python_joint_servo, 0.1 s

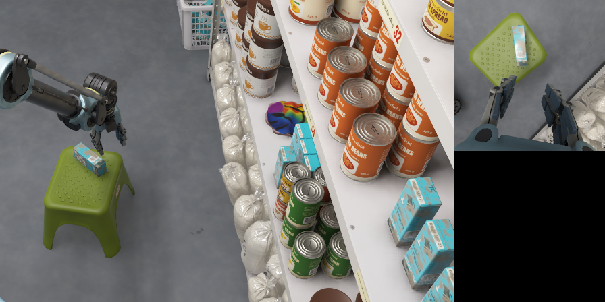R joints -103 65 144 -1 87 -56, 73 802 424, 0 5 -100, 36 93 5, 64. Camera 1034 -55 1943, -33 54 -77, 80 60 8
arm.servo_j([-1.797, 1.126, 2.512, -0.026, 1.525, -0.975])
arm.gripper.move(0.064)

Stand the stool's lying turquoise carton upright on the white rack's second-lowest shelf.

arm.servo_j([-1.842, 1.182, 2.510, -0.017, 1.551, -1.087])
